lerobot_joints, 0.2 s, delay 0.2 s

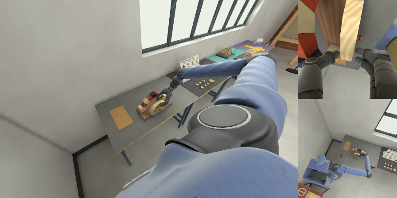R joints 53 88 -81 102 -44 22 -73, 572 -584 124, 19 53 -83, -98 10 -17, 45, tips 0 -34 177, 15 33 178, -15 34 178. Torso joints 896. Base. Head -40 45. Camera 116 -64 875, 54 -45 -72, -64 -76 0
{"j1.pos": 53.4, "j2.pos": 88.2, "j3.pos": -81.4, "j4.pos": 101.6, "j5.pos": -44.0, "j6.pos": 22.0, "j7.pos": -72.8, "grip.pos": 30, "thumb_x.pos": 0.0, "thumb_y.pos": -34.4, "thumb_z.pos": 176.6, "index_x.pos": 15.2, "index_y.pos": 33.0, "index_z.pos": 178.4, "middle_x.pos": -15.2, "middle_y.pos": 33.9, "middle_z.pos": 177.8, "t1.pos": 895.9, "forward.pos": 0.0, "left.pos": 0.0, "turn_left.pos": 0.0, "pan.pos": -40.1, "tilt.pos": 45.3}

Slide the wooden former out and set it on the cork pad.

{"j1.pos": 53.0, "j2.pos": 87.9, "j3.pos": -81.6, "j4.pos": 101.5, "j5.pos": -43.2, "j6.pos": 21.5, "j7.pos": -72.6, "grip.pos": 22, "thumb_x.pos": 0.0, "thumb_y.pos": -30.6, "thumb_z.pos": 176.6, "index_x.pos": 15.2, "index_y.pos": 23.7, "index_z.pos": 178.4, "middle_x.pos": -15.2, "middle_y.pos": 27.4, "middle_z.pos": 177.8, "t1.pos": 895.9, "forward.pos": 0.0, "left.pos": 0.0, "turn_left.pos": 0.0, "pan.pos": -40.1, "tilt.pos": 45.3}
